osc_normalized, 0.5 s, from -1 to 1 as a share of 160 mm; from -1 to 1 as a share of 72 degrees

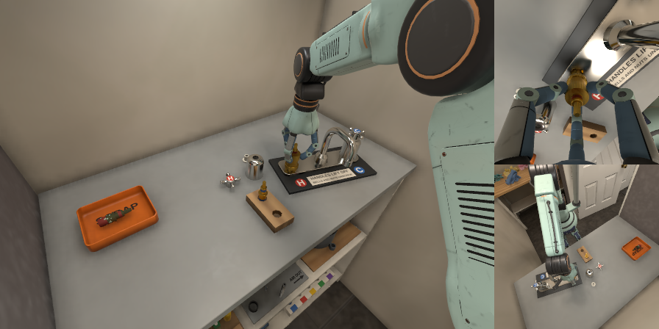R 479 -220 66, 0 1 -100, -99 17 0, 34, tips 0 -25 147, 21 14 147, -21 13 147. Base. Camera 122 237 490, 60 -48 -64, -59 -80 5

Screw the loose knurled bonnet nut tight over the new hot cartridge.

[-0.001, -0.001, 0.002, -0.001, 0.000, 0.772, 0.37, 0.000, -0.027, 0.002, 0.027, 0.011, 0.002, -0.020, 0.011, 0.001, 0.000, 0.000, 0.000]
